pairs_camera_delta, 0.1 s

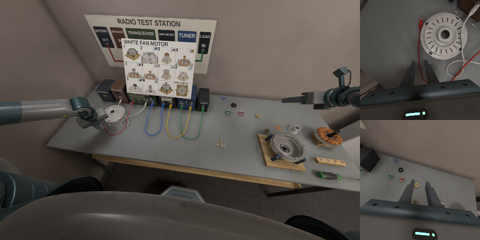R 555 -100 607, -2 -10 100, 100 -2 2, 37. L -481 45 757, -18 39 90, 79 -49 37, 30. Base. Camera 662, 0 -59 -81

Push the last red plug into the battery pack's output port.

R: position x=+0 y=+0 z=+0 | L: position x=+0 y=+4 z=+6 rotation rx=+0.2 ry=+0.0 rz=+0.0 | base forward=+0 left=+0 turn_left=+0.0
